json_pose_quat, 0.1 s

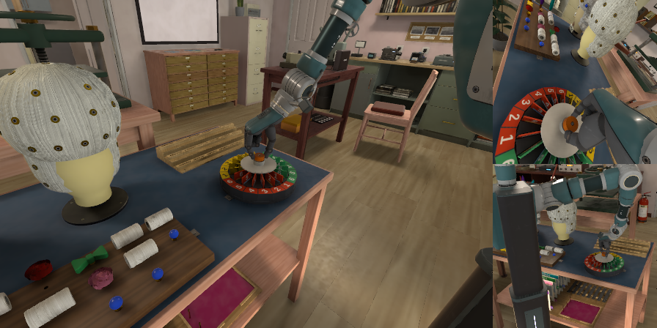R 171 -504 94, 0 0 -100, 99 10 0, 15, tips 15 23 124, 16 61 125, 7 44 72, -9 40 64, -21 39 57. Base. Camera 272 102 414, -10 -86 -50, -100 9 4
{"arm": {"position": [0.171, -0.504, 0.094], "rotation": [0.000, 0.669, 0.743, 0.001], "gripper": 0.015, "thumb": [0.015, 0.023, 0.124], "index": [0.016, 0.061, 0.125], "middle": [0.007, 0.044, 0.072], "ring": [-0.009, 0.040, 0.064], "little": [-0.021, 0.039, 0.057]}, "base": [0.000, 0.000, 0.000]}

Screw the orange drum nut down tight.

{"arm": {"position": [0.170, -0.505, 0.095], "rotation": [0.002, 0.746, 0.666, -0.002], "gripper": 0.000, "thumb": [0.017, 0.036, 0.122], "index": [0.018, 0.050, 0.122], "middle": [0.007, 0.044, 0.069], "ring": [-0.009, 0.040, 0.061], "little": [-0.020, 0.039, 0.055]}}
